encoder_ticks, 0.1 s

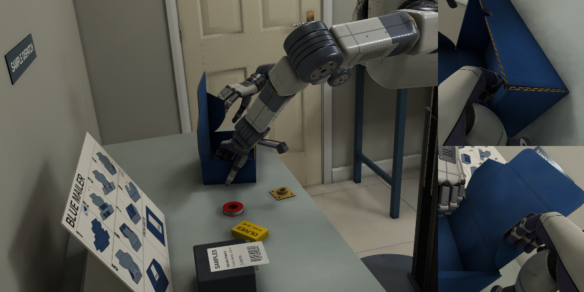R joints 14 39 -27 112 55 -29 -27, 560 -126 925, 55 29 -78, 46 67 58, 62, tips 15 8 124, 21 85 125, 3 85 126, -12 86 122, -27 88 109. L joints 94 32 -137 94 21 -3 31, 570 106 821, 46 2 -89, -2 100 1, 57, tips 15 -11 125, 21 -83 125, 4 -83 125, -13 -83 122, -27 -86 109. Torso joints 723. Base. Camera 514 1348 1440, 6 -92 -39, -100 -2 -9
2203,2497,1737,3317,2672,1722,1740,62,15,8,124,21,85,125,3,85,126,-12,86,122,-27,88,109,3112,2410,490,3116,2282,2018,2405,57,15,-11,125,21,-83,125,4,-83,125,-13,-83,122,-27,-86,109,723,0,0,2048

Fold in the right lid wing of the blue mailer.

2133,2300,1829,3362,2365,1590,1927,62,15,8,124,21,87,125,4,85,125,-12,86,122,-27,88,109,3106,2389,477,3100,2287,2013,2409,64,15,-11,125,25,-95,125,4,-83,125,-13,-84,122,-28,-85,109,722,0,0,2048
